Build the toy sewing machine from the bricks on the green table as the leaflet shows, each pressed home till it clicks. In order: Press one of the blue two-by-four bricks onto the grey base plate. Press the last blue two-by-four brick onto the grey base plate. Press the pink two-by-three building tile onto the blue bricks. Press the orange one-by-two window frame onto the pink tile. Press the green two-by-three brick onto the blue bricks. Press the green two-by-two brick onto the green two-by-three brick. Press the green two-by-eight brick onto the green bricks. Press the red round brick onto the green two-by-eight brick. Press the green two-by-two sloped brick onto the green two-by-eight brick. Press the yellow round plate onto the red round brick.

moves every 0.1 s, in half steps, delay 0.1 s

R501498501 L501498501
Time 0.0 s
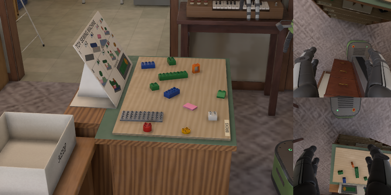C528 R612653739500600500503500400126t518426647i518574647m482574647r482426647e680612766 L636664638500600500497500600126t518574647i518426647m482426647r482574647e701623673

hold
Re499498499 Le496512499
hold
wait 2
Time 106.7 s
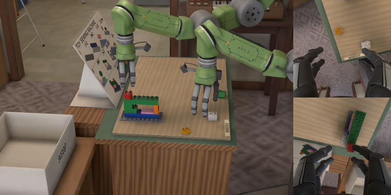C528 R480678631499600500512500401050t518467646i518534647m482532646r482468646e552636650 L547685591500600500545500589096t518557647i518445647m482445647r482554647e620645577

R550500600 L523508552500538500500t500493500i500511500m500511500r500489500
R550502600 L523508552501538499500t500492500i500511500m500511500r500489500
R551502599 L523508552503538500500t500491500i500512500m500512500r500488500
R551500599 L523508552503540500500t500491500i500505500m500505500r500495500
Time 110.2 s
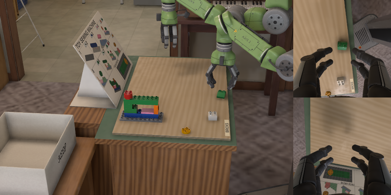C528 R522679718500600500512500401050t518467646i518533647m482533646r482467646e586642685 L571698654500600500595500468049t518533647i518467647m482467647r482533647e622653597

L500522500500506500500
L501536501500506500500
L503542500500506500500
L503538500
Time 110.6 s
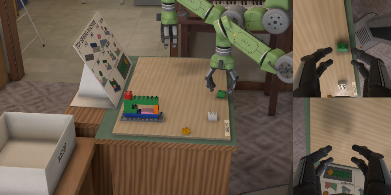C528 R522679718500600500512500401050t518467646i518533647m482533646r482467646e586642685 L571705654500600500593500464049t518533647i518467647m482467647r482533647e622656597

L501526499
L501512499
L503504497
hold
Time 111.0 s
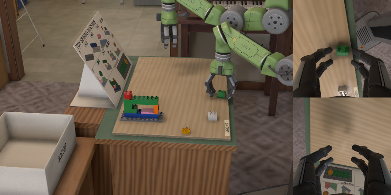C528 R522679718500600500512500401050t518467646i518533647m482533646r482467646e586642685 L571709654500600500593500463049t518533647i518467647m482467647r482533647e622657597

hold
L503500500t500497500i500503500m500503500r500497500
L503502500t500491500i500509500m500509500r500491500
Lt500488500i500512500m500512500r500488500
L501500499t500488500i500512500m500512500r500488500
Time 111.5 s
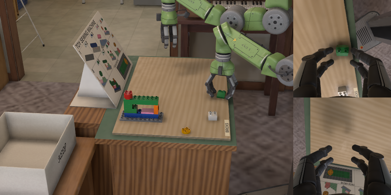C528 R522679718500600500512500401050t518467646i518533647m482533646r482467646e586642685 L571709654500600500593500463039t518527647i518472647m482472647r482528647e622657597

Lt500487500i500512500m500512500r500488500
Lt500495498i500508498m500507498r500493498
Lt500484493i500524490m500520491r500480491
R501498499 Lt500473485i500538478m500531481r500469481
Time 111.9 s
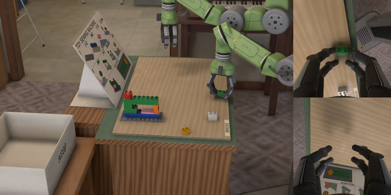C528 R522678718500600500512500401050t518467646i518533647m482533646r482467646e586642685 L571709654500600500593500463026t518521647i518478647m482487644r482513644e622657597

L501498499t500470484i500541475m500531480r500469480
L500484497t500468484i500543475m500525485r500475485
L496468496
L477452487500510500500
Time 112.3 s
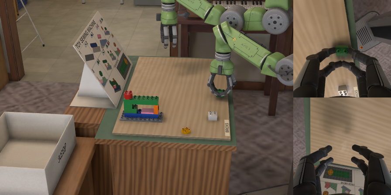C528 R521678718500600500512500401050t518467646i518533647m482533646r482467646e586642685 L571707654500600500593500463025t518519646i518479646m482495640r482505640e622657597

L455446476500520500500
L442452469500530500500
L439468467500534500500
L436476467500538500500
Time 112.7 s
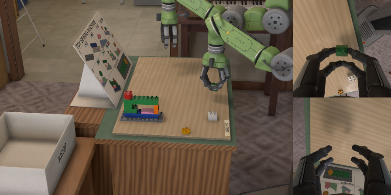C528 R521678718500600500512500401050t518467646i518533647m482533646r482467646e586642685 L559697648500600500585500447024t518519646i518479646m482495641r482505641e615652598

L436480467500540500500
L439482467500540500500
L439482467500538503500
L436480467500538503500
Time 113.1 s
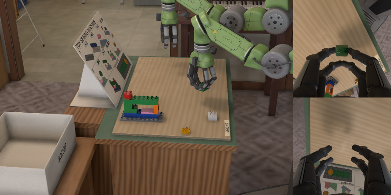C528 R522678718500600500512500401050t518467646i518533647m482533646r482467646e586642685 L546694642501600500566500425024t518519646i518479646m482495641r482505641e607650598

L437480465499540501500
L437480465500540500500
L437482465500540500500
L437482465501538501500
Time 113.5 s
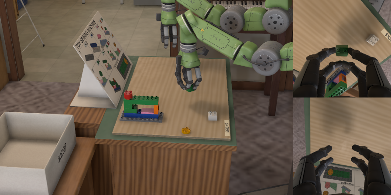C528 R521678718500600500512500401050t518467646i518533647m482533646r482467646e586642685 L534691636501600500546500411024t518519646i518479646m482495641r482505641e600647598

L439480467500538503500
L439480467500538503500
L437480468499540501500
L436480467500540500500
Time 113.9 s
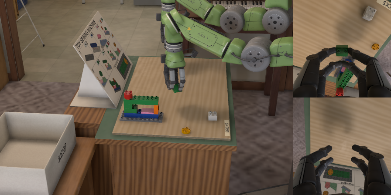C528 R522678718500600500512500401050t518467646i518533647m482533646r482467646e586642685 L521687629501600500520500402024t518519646i518479646m482495641r482505641e590643597

L436480467501538501500
L433484462500534503500
L434488463500528503500
L449498470500516503500
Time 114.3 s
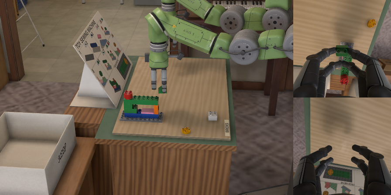C528 R521679718500600500512500401050t518467646i518533647m482533646r482467646e586642685 L506684622501600500494500400024t518519646i518479646m482495641r482505641e579635596

L468506482500506503500
Re496498502 L488508492e487500499
Le494504500
hold
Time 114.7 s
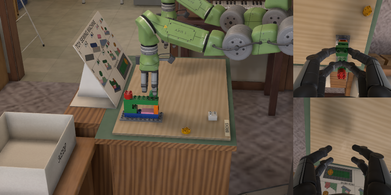C528 R521679718500600500512500401050t518467646i518533647m482533646r482467646e586642685 L500685619500600500489500401024t518519646i518479646m482495641r482505641e573631595

L504498498500500500500
hold
hold
L504502496500504500500
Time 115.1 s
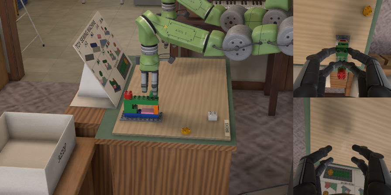C528 R522678718500600500512500401050t518467646i518533647m482533646r482467646e586642685 L500685619500600500489500401024t518519646i518479646m482495641r482505641e573631595

L504506493500506500500
L504510493
L504508496501502501500
L504506498
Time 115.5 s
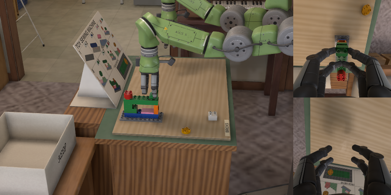C528 R521678718500600500512500401050t518467646i518533647m482533646r482467646e586642685 L500687618500600500487500401024t518519646i518479646m482495641r482505641e574632594

L503504500
L501502499
L500500497
L501500496
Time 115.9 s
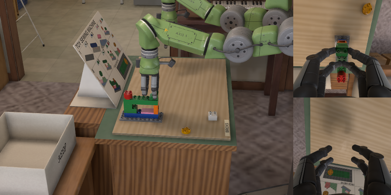C528 R522678718500600500512500401050t518467646i518533647m482533646r482467646e586642685 L500688618500600500486500401024t518519646i518479646m482495641r482505641e573632594

L504500496
L507500498
hold
L507502501
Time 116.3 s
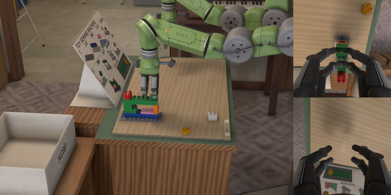C528 R521679718500600500512500401050t518467646i518533647m482533646r482467646e586642685 L500688618500600500486500401024t518519646i518479646m482495641r482505641e574633594

L506502502
hold
L501502501
hold
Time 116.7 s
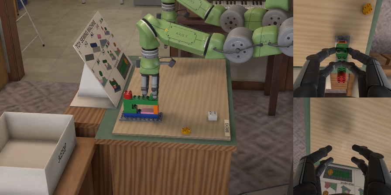C528 R522678718500600500512500401050t518467646i518533647m482533646r482467646e586642685 L500688618500600500486500401024t518519646i518479646m482495641r482505641e574633594

L500502500500500500500
L501504499
L504506498
L504512498
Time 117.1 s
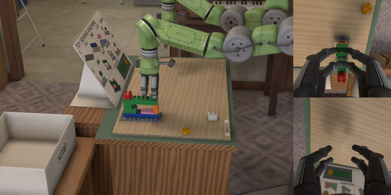C528 R522678718500600500512500401050t518467646i518533647m482533646r482467646e586642685 L500688618500600500486500401024t519519646i518479646m482495641r482505641e573632595

L504520498
L504524498
L506526500
L506528500
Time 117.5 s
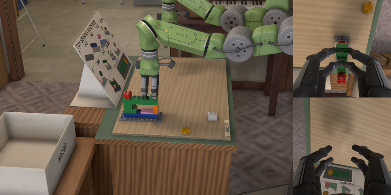C528 R522678718500600500512500401050t518467646i518533647m482533646r482467646e586642685 L500689618500600500486500401024t519519646i518479646m482495641r482505641e573632594

hold
L504526498
hold
L506524500t500476489i500534484m500519489r500481489
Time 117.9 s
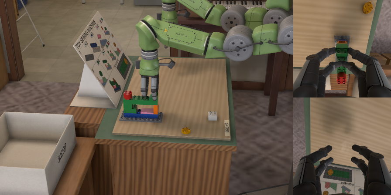C528 R522678718500600500512500401050t518467646i518533647m482533646r482467646e586642685 L500689618500600500486500401024t519519646i518479646m482495641r482505641e573632595

L504512498t500491497i500513496m500507497r500493497
L504500498t500501500i500500501m500499500r500501500
L504498498t500501500i500499500
Lt500502500i500499500m500499500r500501500
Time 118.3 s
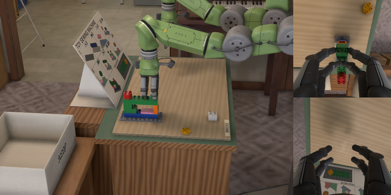C528 R521679718500600500512500401050t518467646i518533647m482533646r482467646e586642685 L500689618501600500486500401028t519521646i518477647m482494642r482507642e573632595

Lt500502500i500499500m500498500r500502500
Lt500505500i500495500m500492501r500508501
Lt500511500i500488500m500481503r500519503
Li500489500m500479504r500521504
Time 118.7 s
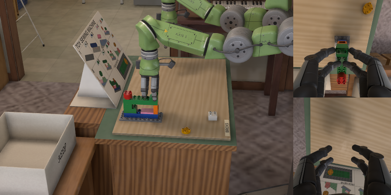C528 R522678718500600500512500401050t518467646i518533647m482533646r482467646e586642685 L500689618500600500486500401035t519525646i518474647m482489642r482511642e574633594

Lt500506500i500494500m500483503r500517503
L503496497i500499500m500490502r500510502
L504496498i500501500m500495501r500505501
Lm500497501r500503501
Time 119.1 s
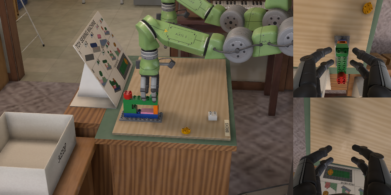C528 R521678718500600500512500401050t518467646i518533647m482533646r482467646e586642685 L500689618500600500486500401051t519533646i518466647m482470646r482531646e574633594

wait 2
Rt500498501i500502501m500503501r500498501
Rt500488503i500511503m500512503r500488503
Rt500475504i500526503m500527503r500473503
Rt500469501i500534500m500533500r500466500
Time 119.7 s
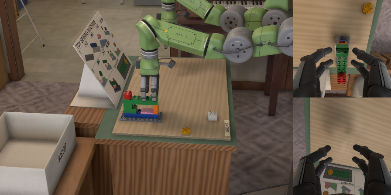C528 R521678718500600500512500401063t518460649i518539649m482539649r482461649e586642685 L500689618500600500486500401051t519533646i518467647m482468647r482533647e574633594

Rt500473498i500530497m500530497r500470497
Rt500483496
Rt500489497
hold
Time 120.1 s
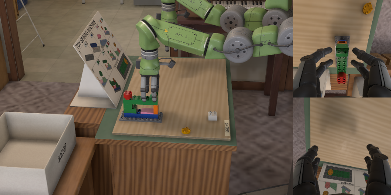C528 R522678718500600500512500401126t518427647i518573647m482573647r482427647e586642685 L500689618500600500486500401051t519533646i518467647m482468647r482533647e574633594

Rt500498500
R501498493t500511500i500496500m500496500r500504500 L503492497
R499498480t500514500i500490500m500490500r500510500 L504478496
R495500458500502500500i500489500m500488500r500511500e503496484 L508462488e499492499
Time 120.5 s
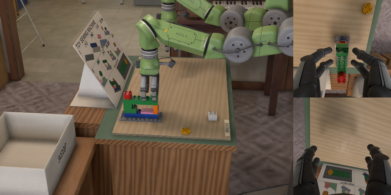C528 R521678718500600500512500401124t518431647i518571647m482571647r482429647e586642684 L500688618500600500486500401051t519533646i518467647m482468647r482533647e574633594

R489502431500504500500t500508499i500490499m500489499r500511499e507490474 L518448468e503508487
R485502409500508500500t500506500i500490499m500489499r500510499e503494481 L529444443e514518472
R484504395500512500500t500505500i500490500m500489500r500511500 L539460417
R483502389499516501500t500505500i500488500m500488500r500512500 L545478401
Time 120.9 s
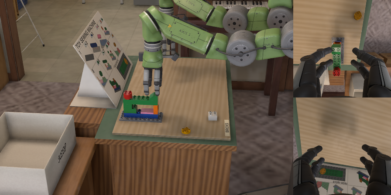C528 R518679703500600500508500400099t518442647i518557647m482556646r482443646e588641679 L504678610499600500486500401051t519533646i518467647m482468647r482533647e576635591

R485506388499518501500t500506500i500488500m500487498r500513499 L550492395
R488504387499518501500t500507500i500489496m500488494r500512495 L550494395
R493506387500518500500t500508500i500488491m500487488r500512489 L549496394
R496506387500518500500t500508499i500487485m500488486r500512486 L549496396
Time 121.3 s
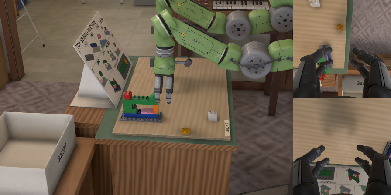C528 R515680680500600500496500400077t518450647i518543645m482541643r482459644e588644672 L513676589499600501486500401051t519533646i518467647m482468647r482533647e584641581

R498506388499516501500t500509495i500489487m500491490r500510489 L549496396
R500506388497516500500t500509492i500497494m500497495r500503494 L550496395
R506506388497518500500t500510488i500497497m500498498r500503497 L550496395
R509506388499518501500t500512490i500501500m500498499r500502499 L548494398
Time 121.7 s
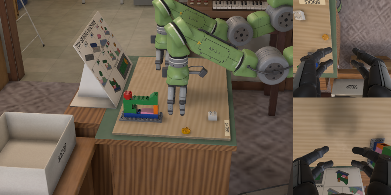C528 R515682654500600501482501402052t518463639i518531632m482530631r482469631e586648663 L524675566499600501486500401051t519533646i518467647m482468647r482533647e596641569

R512508387499518501500t500512498i500491496m500489497r500511497 L544496405
R515512390497518500500t500497501i500498499m500499500r500501500 L538496421
R518522393497518500500t500498497i500499500m500502501 L526498443
R521530395499518499500t500499495 L516498466
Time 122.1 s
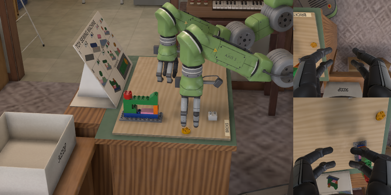C528 R518685631500600500469500405043t518468635i518527630m482526630r482474630e585651656 L531674549500600501486501401050t519533646i518467647m482468647r482533647e602640564

R524538398500518500500t500503496i500501500m500502500r500498500 L509498484
R527540401499516501500t500505499i500490496m500490496r500510496
R528542402497516500500t500497501i500501500m500501500r500499500
R527542406497514500500t500500499m500502501
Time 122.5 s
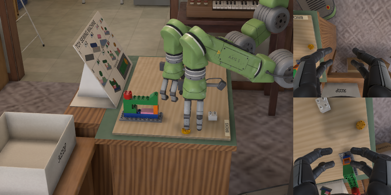C528 R523694610500600501458501409036t518472631i518523628m482523629r482477628e585658647 L532674547500600500486500401050t519533646i518467647m482468647r482533647e603640563

R525542412499510501500t500499499
R521540428499506501500r500497501
R514532454
R507524477497502500500
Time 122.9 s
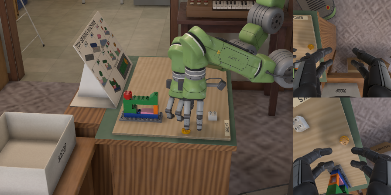C528 R527702595500600501453501412042t518471630i518529630m482528631r482471630e585662641 L532674547500600500486500401050t519533646i518467647m482468647r482533647e603640563

R502512494
hold
hold
hold
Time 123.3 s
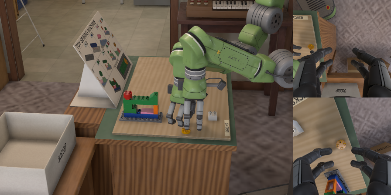C528 R527704594500600500452500412042t518470630i518529630m482528631r482471630e585662640 L532674547500600500486500401050t519533646i518467647m482468647r482533647e603640563

hold
hold
R500498503 L502500504
R500498506
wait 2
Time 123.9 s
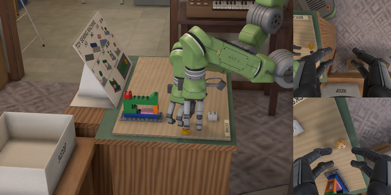C528 R527704594500600500453500412042t518470630i518529630m482528631r482471630e585662641 L532675547500600500486500401050t519533646i518467647m482468647r482533647e603640563

hold
R501514501 L501498501
R503530503
R503544503
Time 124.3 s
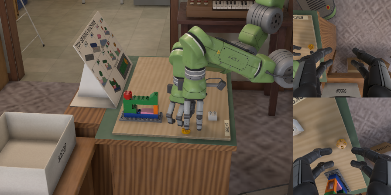C528 R527705594500600500452500412042t518470630i518529630m482528631r482471630e585663641 L532675547500600500486500401050t519533646i518467647m482468647r482533647e603640563

R503546503
R501538501
R501524501
R501512501
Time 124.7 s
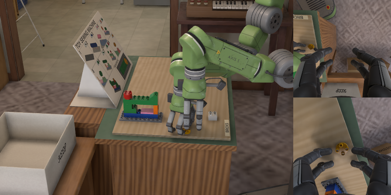C528 R527714594500600500452500412042t518470630i518529630m482529631r482471630e586665642 L532675547500600500486500401050t519533646i518467647m482468647r482533647e603640563

hold
hold
hold
Rt500504501i500498501m500498501r500502501
Rt500510500i500492500m500492500r500508500
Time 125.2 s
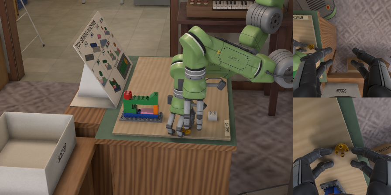C528 R527715594500600500452500412042t518471630i518529630m482528630r482471630e587665642 L532675547500600500486500401050t519533646i518467647m482468647r482533647e602640563

Rt500513500i500488500m500488500r500512500
Ri500489500r500512500
R503502503t500498499i500498499m500498499r500502499
Rt500500497i500494496m500498497r500502497
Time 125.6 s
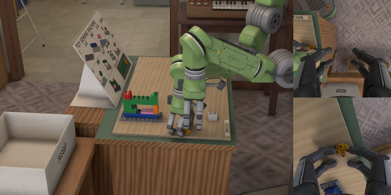C528 R527715594500600500452500412027t518480631i518523631m482519630r482481630e587665642 L532675547500600500486500401050t519533646i518467647m482468647r482533647e602640563

Rt500502497i500491495m500496496r500503496
Ri500492496
Rt500507498i500490497m500493498r500507498
Rt500508498i500490497
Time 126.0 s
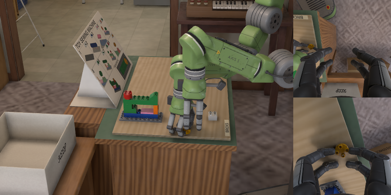C528 R527716594500600500452500412027t518478629i518521629m482515627r482484627e587665642 L532675547500600500486500401050t519533646i518467647m482468647r482533647e603640563

Ri500489497
R501498501m500498500r500502500
R501492501
R500482503
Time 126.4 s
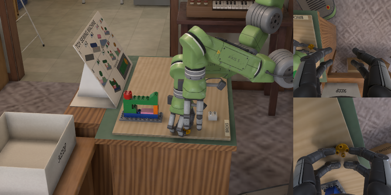C528 R527715594500600500452500412026t518479630i518521630m482510626r482489626e587665642 L532675547500600500486500401050t519533646i518467647m482468647r482533647e603640563

R496470504
R492456506500504500500
R480440514500512500500
R466424523500520500500
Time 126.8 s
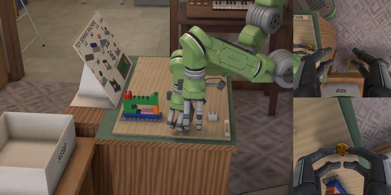C528 R526710595500600500452500412025t518479631i518520630m482510626r482489626e586664642 L532675547500600500486500401050t519533646i518467647m482468647r482533647e603640563

R450418533500526500500
R439420539500530500500
R429430547500534500500i500491497m500501501r500499501
R424440550500534500500
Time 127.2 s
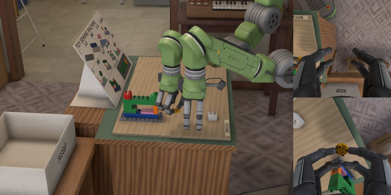C528 R517694601500600500437500422025t518479631i518520630m482510626r482489626e578657641 L532675547500600500486500401050t519533646i518467647m482468647r482533647e603640563

R417456555500534500500
R411468558501532501500
R410480559501532501500
R411484558501532501500
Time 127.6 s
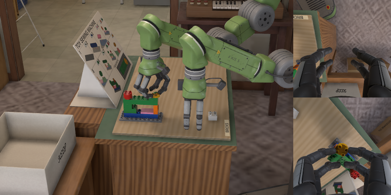C528 R497685613500600500419500441025t518479631i518520630m482511627r482489627e561647643 L532675547500600500486500401050t519533646i518467647m482468647r482533647e603640563

R417490555499528501500t500506497i500492497r500499501
R428496548499520501500
R450506536500512503500
R471514520m500501501r500499500
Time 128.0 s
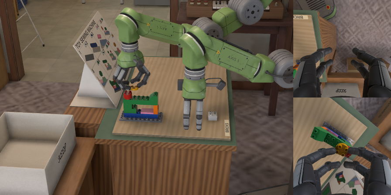C528 R480683623501600500410501457025t518479631i518520630m482511627r482488628e551638647 L532675548500600500486500401050t519533646i518467647m482468647r482533647e603640563

R491512508
hold
hold
hold
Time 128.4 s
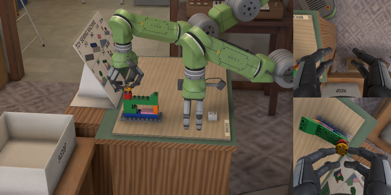C528 R477685625500600500409500458025t518479631i518520630m482511628r482487628e550637647 L532675548500600500486500401050t519533646i518467647m482468647r482533647e603640563

hold
hold
hold
hold
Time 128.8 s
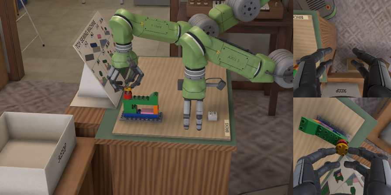C528 R477685625500600500409500458025t518479631i518520630m482511628r482487628e550638647 L532675548500600500486500401050t519533646i518467647m482468647r482533647e603640563

R506498500
hold
hold
hold
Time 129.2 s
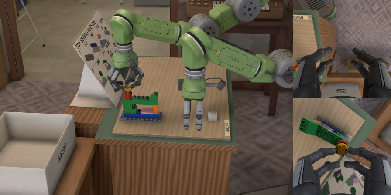C528 R478685625500600500409500458025t518479631i518520630m482511628r482487628e550638647 L532675548500600500486500401050t519533646i518467647m482468647r482533647e603640563

R501502501500504500500
R501506501500506500500
R501508501
R503506500501502501500
